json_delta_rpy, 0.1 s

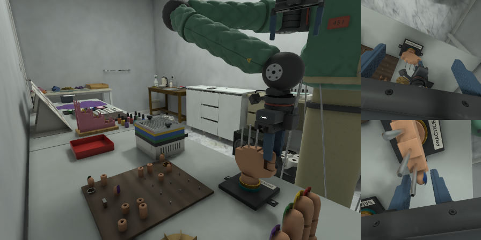R 660 -95 946, 0 0 -100, -97 26 0, 32. L 441 -134 1262, 0 0 -100, 0 100 0, 110. Base. Camera 1161 32 1167, -72 -64 -27, -66 75 -2

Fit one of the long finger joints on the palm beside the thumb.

{"right": {"position": {"x": 0.3, "y": 0.1, "z": 6.8}}}
